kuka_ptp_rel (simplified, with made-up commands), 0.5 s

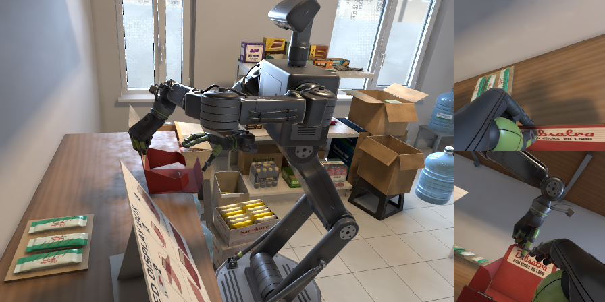R joints 42 29 -107 130 -62 -91 99, 353 10 92, 77 35 -54, 56 3 82, 96, tips 15 -11 123, 21 105 124, 4 105 125, -12 105 122, -28 102 103. L joints 95 22 -98 98 60 -84 107, 536 42 133, -1 -15 -99, -90 -42 7, 0, tips 12 -42 124, 17 -51 126, 6 -45 63, -10 -43 56, -22 -42 51. Torso joints 442. Base. Camera 500 1037 597, -22 -88 -42, -97 21 7

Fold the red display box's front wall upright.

R: PTP_REL {A1 -2.77, A2 -1.33, A3 3.14, A4 6.25, A5 13.75, A6 -3.02, A7 -1.36}
R: GRIP(95.9)
L: PTP_REL {A1 -0.13, A2 -0.63, A3 0.91, A4 -3.93, A5 3.62, A6 0.41, A7 -4.77}
L: SET_index({index_x 0.0, index_y -2.1, index_z 1.5})
